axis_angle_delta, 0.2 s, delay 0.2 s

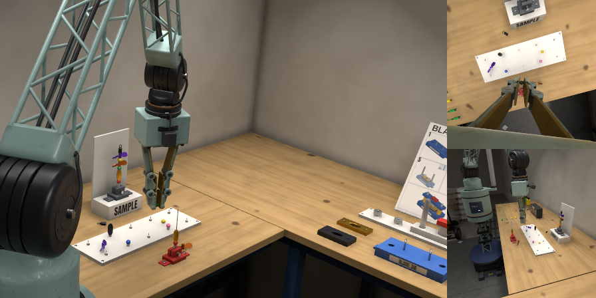R 693 359 143, 2 2 -100, 92 -40 0, 11. Base. Camera -582 -853 940, 74 58 -34, 64 -76 9

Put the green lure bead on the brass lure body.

position: -0.1 -7.2 4.2; rotation: -0.26 0.18 -0.95 3.2; gripper: 0.0
base: 0.0 0.0 0.0
